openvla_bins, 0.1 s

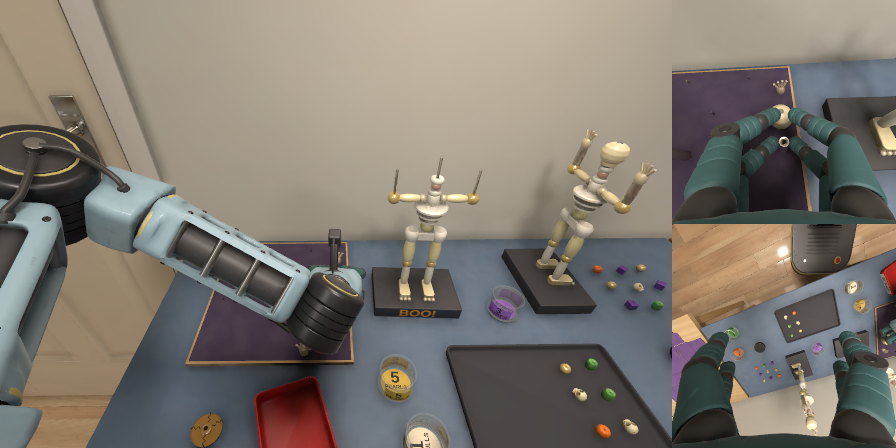R 375 6 164, 0 80 61, -94 -21 27, 112, tips 19 -66 131, 19 66 131, -19 66 131, -19 -66 131. L 2 100 580, 6 1 100, 100 5 -6, 7, tips 19 12 131, 19 -11 131, -19 -13 131, -19 13 131. Base. Head 20 37. Camera 481, 0 -80 -61

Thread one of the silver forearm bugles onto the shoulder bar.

128 128 128 128 128 128 255 128 128 128 128 128 128 128 128 128 128 128 128 128 120 122 128 128 128 16 128 128 128 128 128 128 128 128 128 128 128 128 128 128 128 128 128
